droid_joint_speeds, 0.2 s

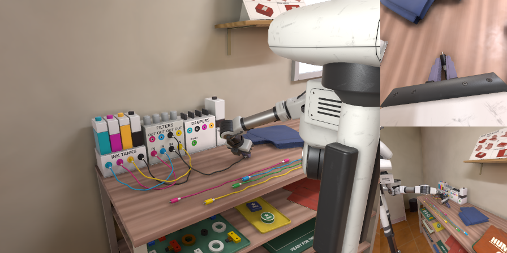R joints 57 98 -112 97 -124 84 118, 802 -250 16, 23 -63 -74, -94 -34 0, 13. Torso joints 619. Base. Camera -79 507 532, 84 -45 -31, -49 -87 -6

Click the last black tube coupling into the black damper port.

[0.04, 0.13, 0.12, 0.08, 0.11, -0.02, -0.18, 1.00, 0.000, 0.000, 0.000, 0.00]
